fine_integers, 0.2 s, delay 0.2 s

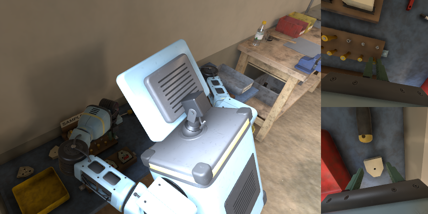R 571 -360 42, 0 0 -100, 98 -19 0, 64. L 528 13 50, 0 0 -100, -19 -98 0, 11. Base. Camera -72 498 973, 40 -61 -68, -79 -61 7
57050,-36036,4174,-24238,-19971,6,6439,52834,1343,4971,-31248,2991,44,1111,0,0,0

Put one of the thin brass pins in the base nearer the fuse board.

57051,-36034,4172,-24237,-19970,6,6439,52782,1338,5921,-31245,2986,37,33,0,0,0
